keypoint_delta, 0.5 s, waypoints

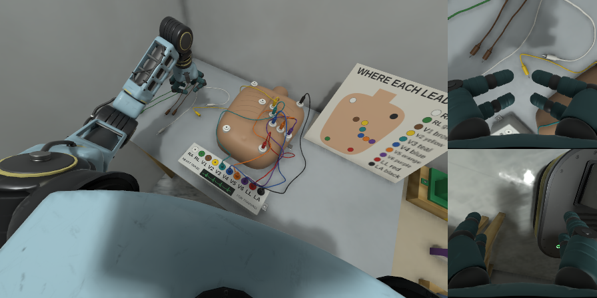R 240 930 -258, -2 100 -5, -96 0 28, 112, tips 19 -66 131, 19 66 131, -19 66 131, -19 -66 131. L -139 447 510, -4 99 16, 95 -1 30, 20, tips 19 18 109, 19 -18 109, -19 -18 109, -19 19 109. Base. Head 20 62. Camera 1359, 0 88 47, 100 0 0

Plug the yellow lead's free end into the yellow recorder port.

R500500500t500500500i500500500m500500500r500500500 L497604516494503478518502454t500500500i500500500m500500500r500500500 B500500500 E499500
